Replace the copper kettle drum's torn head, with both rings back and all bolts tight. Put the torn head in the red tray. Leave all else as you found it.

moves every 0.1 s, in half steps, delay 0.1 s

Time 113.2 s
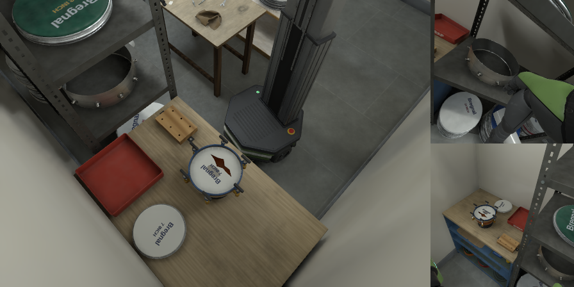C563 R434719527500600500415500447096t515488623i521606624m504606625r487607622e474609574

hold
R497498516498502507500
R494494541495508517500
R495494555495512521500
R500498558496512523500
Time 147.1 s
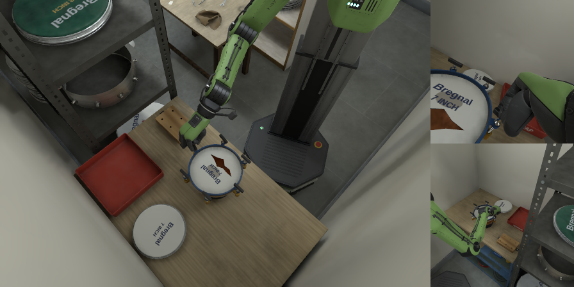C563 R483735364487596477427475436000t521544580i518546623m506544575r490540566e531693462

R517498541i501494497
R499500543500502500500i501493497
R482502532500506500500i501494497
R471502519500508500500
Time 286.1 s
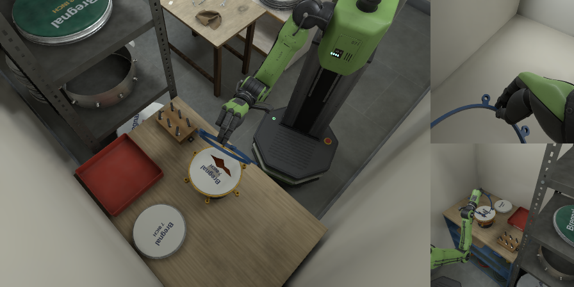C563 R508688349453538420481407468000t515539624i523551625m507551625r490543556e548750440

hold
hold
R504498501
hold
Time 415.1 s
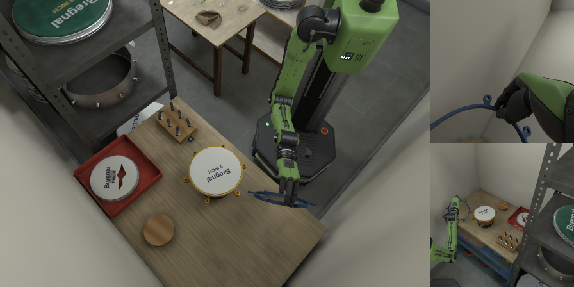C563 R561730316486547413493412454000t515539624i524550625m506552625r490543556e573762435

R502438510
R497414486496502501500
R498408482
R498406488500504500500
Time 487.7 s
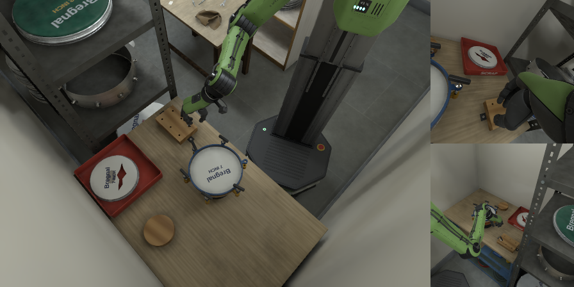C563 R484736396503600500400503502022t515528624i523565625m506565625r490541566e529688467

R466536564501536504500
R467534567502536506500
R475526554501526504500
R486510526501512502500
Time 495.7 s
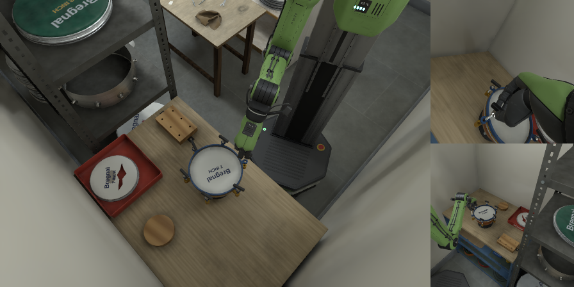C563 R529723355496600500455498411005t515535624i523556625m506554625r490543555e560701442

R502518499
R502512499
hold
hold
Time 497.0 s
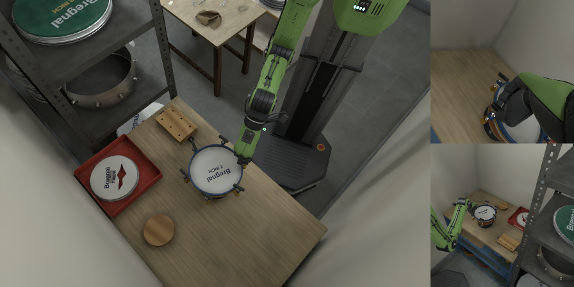C563 R529734355496600500457498410005t515535624i523556625m506554625r490543555e562702445

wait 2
Rt501517494i499494498m500492496
Rt500506498i500498499m500497499
Rt500499500i500501500m500501500
Rt500498500i500502500m499502500
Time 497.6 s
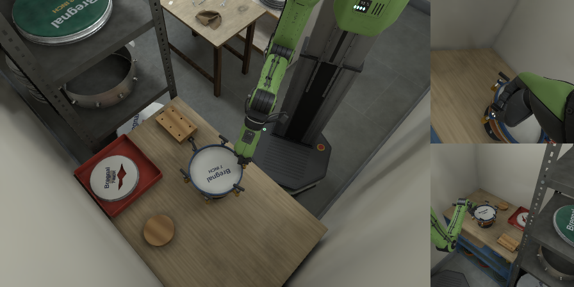C563 R529734355496600500457498410005t515535624i523556625m506554625r490543555e562702445

Rt500498500i500504500m500504500
Rt500497500i500505500m500505500
Rt500495500i500506501m500509500r500498504
Rt500496500i501505501r500497506
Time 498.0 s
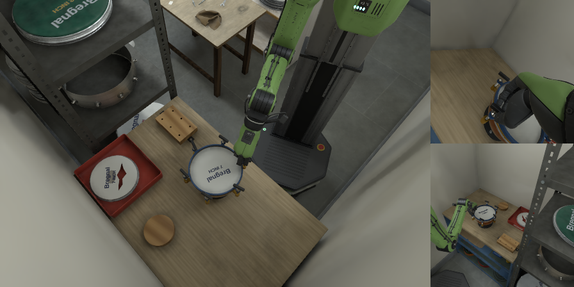C563 R529734355496600500457498410013t515531624i523560624m506558625r490543555e562702445

Rt500499500m501505500r500497507
Rr500499506
R500496500i500501500r500500504
R499472498499504498500
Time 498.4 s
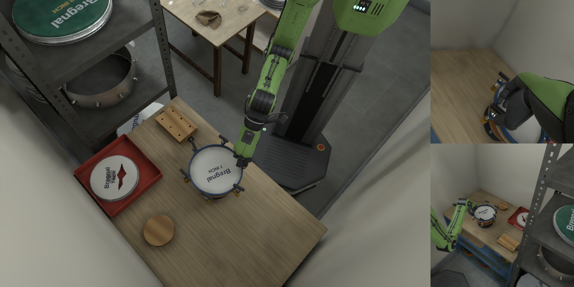C563 R529734355496600500457498410022t515528624i524564625m506565625r490540563e562702445

R499446498501508496500r500500501
R499432498501510496500r500500501
R500436500501510496500
R501462502
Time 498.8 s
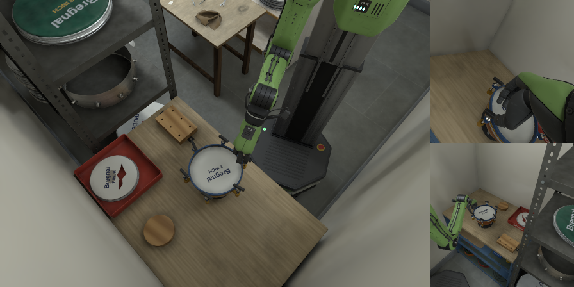C563 R529725355498600500453499412022t515528624i524565625m507565625r490540566e560701442

R501486502
hold
R500500500
Ri500501500
Rt515506500i501513501m500505502r500500501
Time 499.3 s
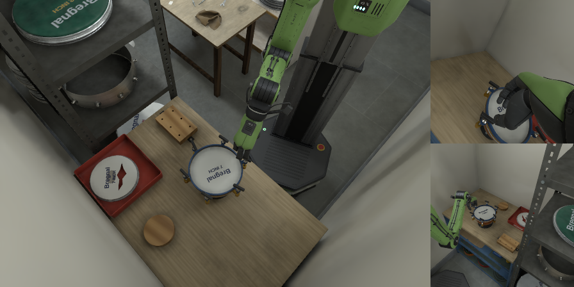C563 R529720355500600500451500413022t515528624i524565625m507565625r490540566e559701441

Rt538523492i503536498m500529505r500499516
Rt548541477i503560485m499561496r497525547
Rt534554462i502560473m498571481r493577546
Rt502555456i500536478m498555472r493597515
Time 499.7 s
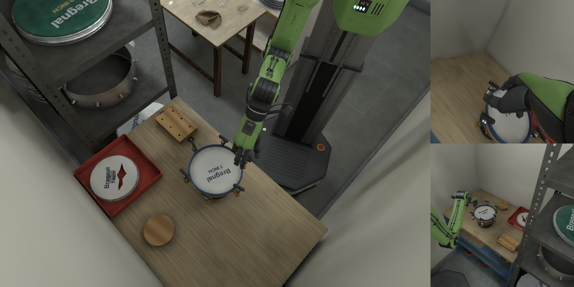C563 R529720355500600500451500413041t562558611i527616618m506613628r488550604e559701441

Rt491536470i499514488r496572486
Rt494514487i500505494m499506494r499530483
Rt500499501i497492507m499491508r500509492
Rt498485511i491463524m499454523r501483511
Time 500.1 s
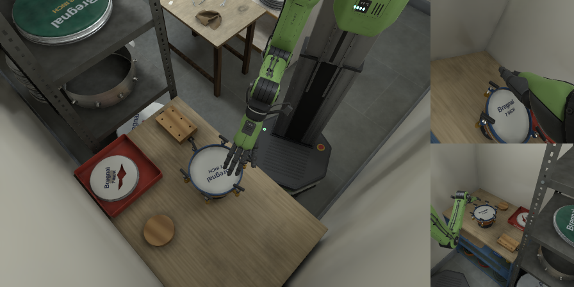C563 R529720355500600500451500413029t561602574i526641600m504651605r483640603e559701441

Rt488472514i491431527m500411504r504429514
Rt476461508i496423514m502409465r507405480
Rt467460495i499447501m503446449r506428453
Rt476472492i500472495r504473454
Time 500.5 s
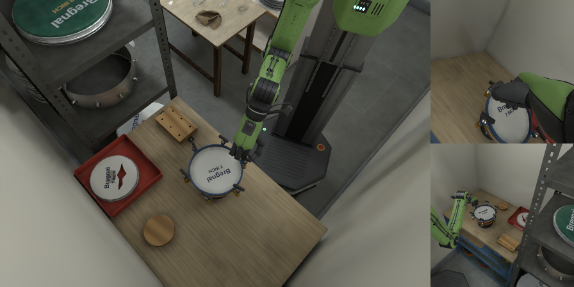C563 R529720355500600500451500413000t542568588i517564628m505549596r488551601e559701441

Rt488485496i500491498
Rt495496498i500498500m500499497r500500492
R500502500498500501500t498498499i500498500
R505514507488502502500
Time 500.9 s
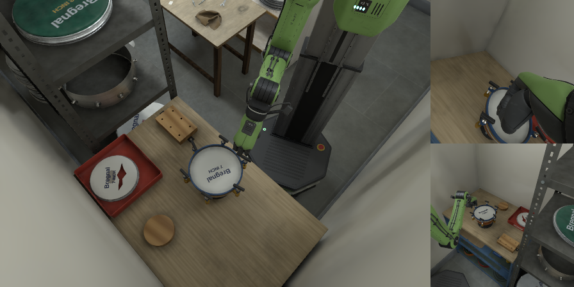C563 R529720355500600500451500413000t524547582i517550625m506544575r490540567e559701441

R510526516474502505500t498498499
R515528524468500505500
R519524527468500505500
R514530520478500504500t499500500
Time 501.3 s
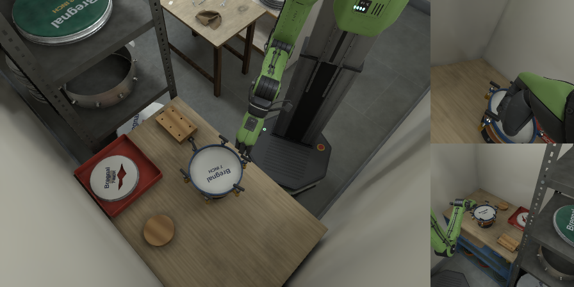C563 R531725358496598482450483415000t522544581i517547624m506543575r490540566e563702453

R508540510487498500500
R503546501
R503544497
R507526485500496500500
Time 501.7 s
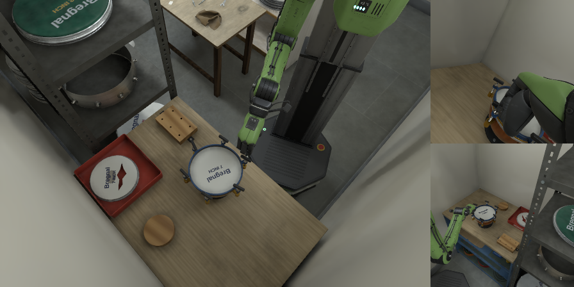C563 R532733359496596474451475416000t521544581i517547624m506543575r490540566e567702462

R511508472
R501498463
R486500462
R469500473500504500500i500502501
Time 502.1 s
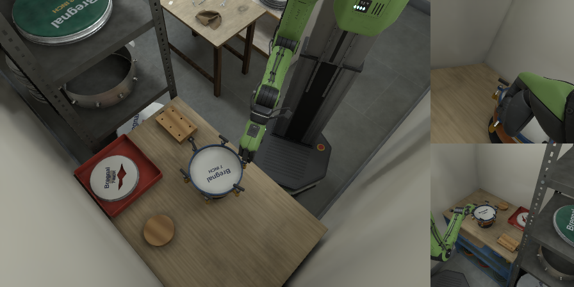C563 R533735354496596474452475416000t521544581i518545623m506543575r490540566e569703458

R461500491500506500500i500503501
R462500512500508500500i499504501
R470498528500508500500
R488498538i499501500
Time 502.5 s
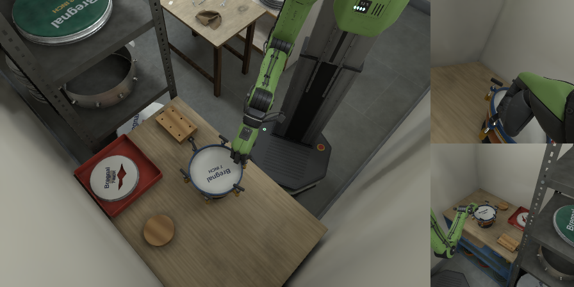C563 R526735353495596474448475418000t521544581i517549625m506543575r490540566e563702455

R504500541
R522500532500498500500
R533500520500494500500
R539500501500492500500i501495499
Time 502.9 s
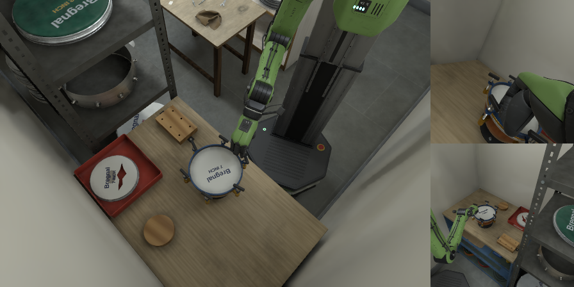C563 R528735360495596474448475418000t521544581i516553626m506543575r490540566e563702463

R538500482500492500500i501494498
R527500464500494500500
R511498455500496500500i500498499
R489498459500500500500
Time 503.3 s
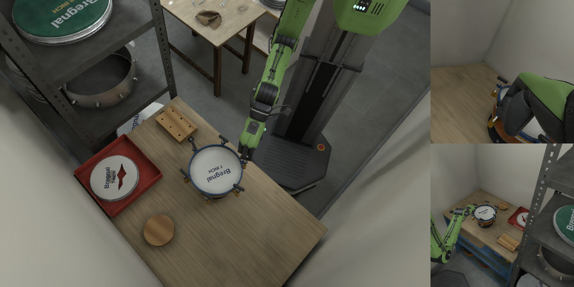C563 R534735356496596474452475416000t521544581i518543622m506543575r490540566e568702460

R472500470500504500500i499502501
R464502488500506500500i499504502
R462500506500508500500i499506502
R468500524500508500500i499505502
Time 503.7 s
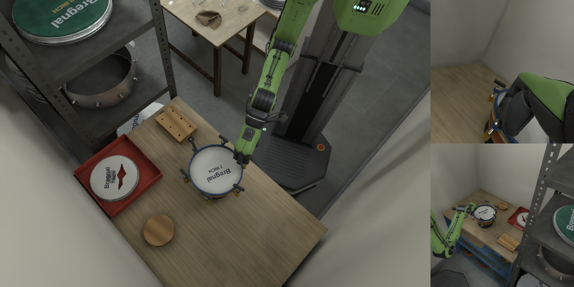C563 R528735351495596474450475417000t521544581i518544623m506543575r490540566e565702454

R481500537
R500500540i500502500
R518500536500498500500i500500499
R532500522500496500500i500499499
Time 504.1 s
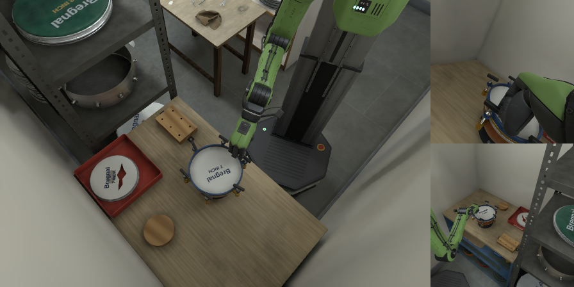C563 R526735358495596474448475418000t521544581i517551625m506543575r490540566e562702460

R539500507500494500500i500499499
R538500486500492500500
R529500470500494500500i500501500
R515498458500496500500i500502500
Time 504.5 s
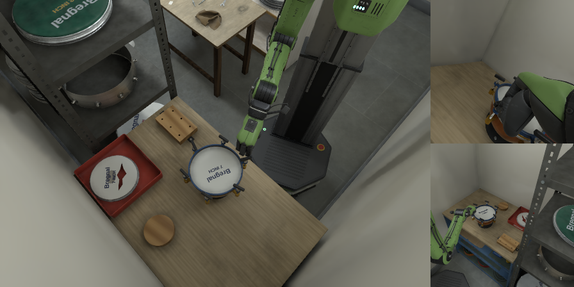C563 R533735359496596474452475416000t521544580i518546624m506543575r490540566e567702463

R495498457
R478500468500502500500
R463500481498506501500i499507502
R460500502498508501500i498508502
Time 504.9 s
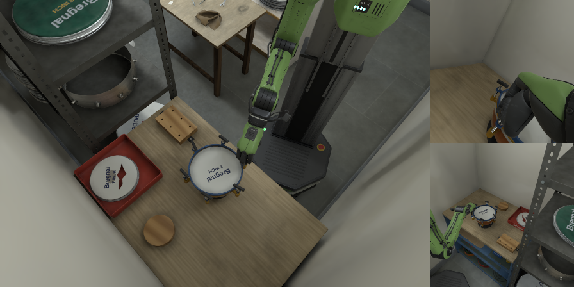C563 R532735352496597474452475416000t521544580i518544623m506543575r490540566e567703455

R465500521500508500500
R481500535
R498500541500502500500i499505501
R516500537500500500500
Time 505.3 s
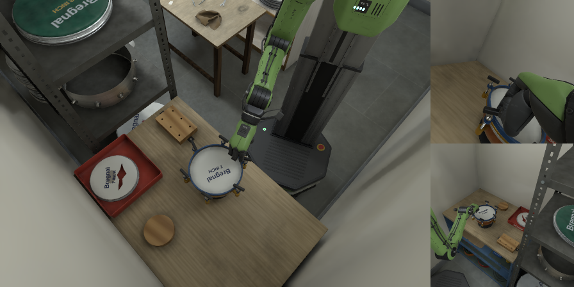C563 R525735356494596474448475418000t521544581i517550625m506543575r490540566e562702458

R527500528500496500500
R535500508500494500500i500501500
R539500490500492500500i500499500
R533500473500494500500
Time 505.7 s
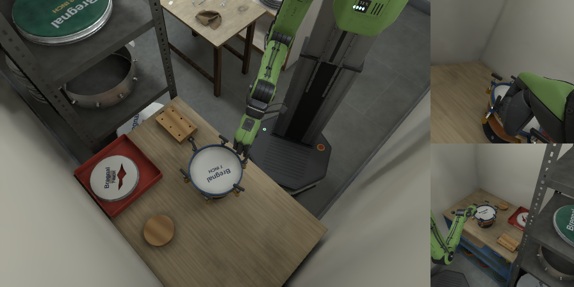C563 R530735360495596474450475417000t521544581i517550625m506543575r490540566e565702464

R521498458500494500500i500501500
R501498455500498500500
R484500461i499502501
R483500476500502500500i499503501
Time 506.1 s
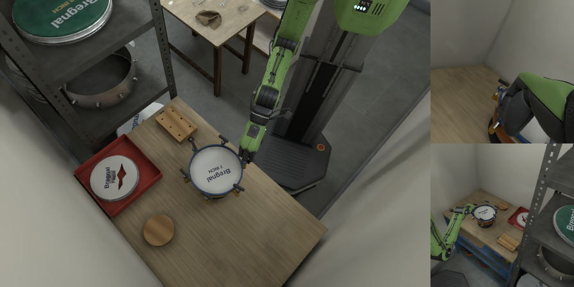C563 R533735353496596474453475416000t521544581i518544623m506543575r490540566e569703457

R491498493
hold
Ri499503501
R496500501i499503501
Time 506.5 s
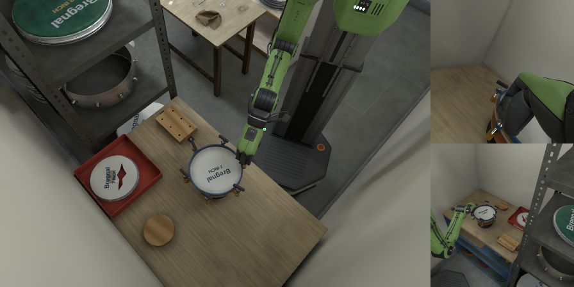C563 R531735351496596474452475416000t521544581i517547624m506543575r490540566e567703454

R481502501500504500500i499503501
R467502503500506500500i499502501
R468500516500508500500
R475500530500506500500
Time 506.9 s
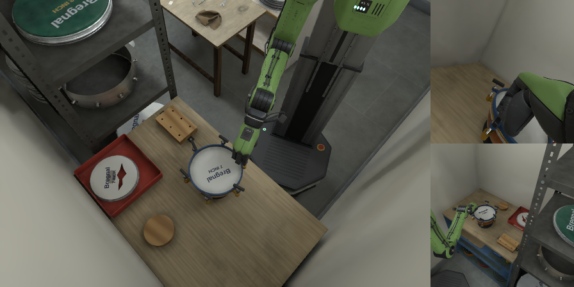C563 R528735352495596474450475417000t521544581i517549625m506543575r490540566e564702455

R493500539i500499499
R510500539
R527498528500496500500i500499499
R535498515500494500500i501494498
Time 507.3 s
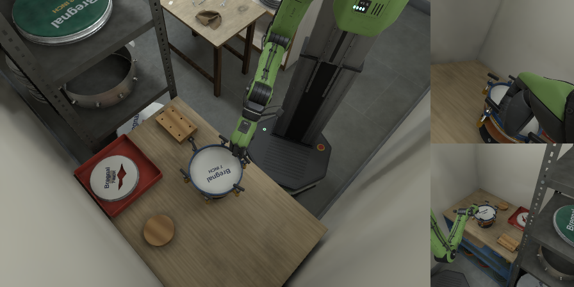C563 R526735359494596474448475418000t521544581i516553626m506543575r490540566e562702462

R536498493500494500500i501492497
R533498475500494500500i501490497
R520498463i501493498
R505500462500498500500i500499500
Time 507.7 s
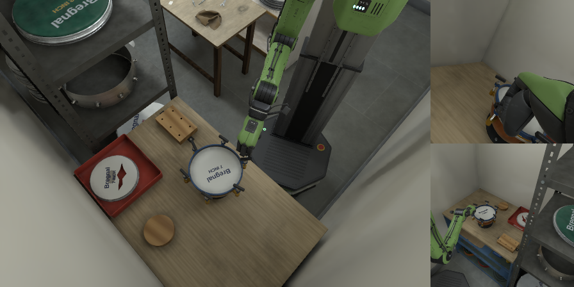C563 R533735358496596474452475416000t521544581i518543622m506543575r490540566e567702462

R499500473i500500499
Ri500501500
Ri499503501
R498500501
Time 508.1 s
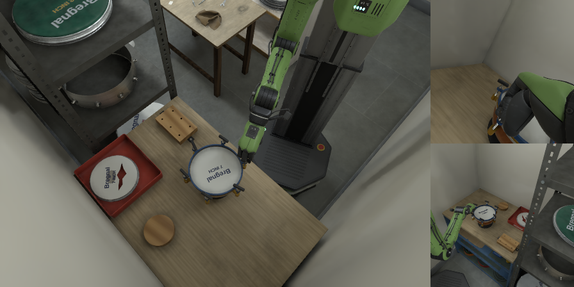C563 R533735354496596474452475416000t521544581i519538620m506543575r490540566e568703457

R497500497
R488502485
R480502473500502500500i499503502
R484500478
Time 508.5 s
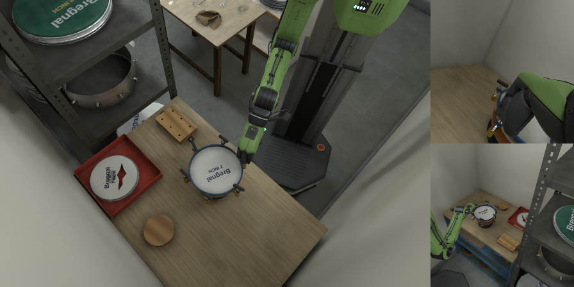C563 R532735352496596474452475416000t521544581i519537619m506543575r490540566e567703456

R491500488
hold
Ri499504502
R501498502i499505502
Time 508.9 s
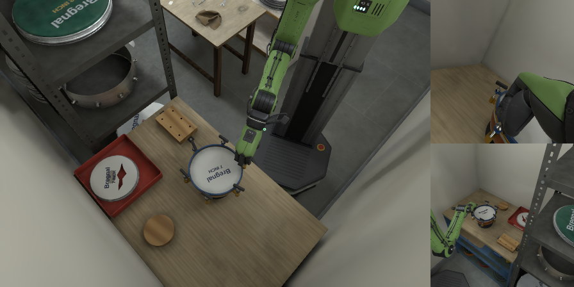C563 R530735350496596474451475416000t521544581i519538620m506543575r490540566e566703453

R511488507500498500500
R521474511500496500500i499504502
R509462507500500500500i499504502
R486458497500504500500i499504502
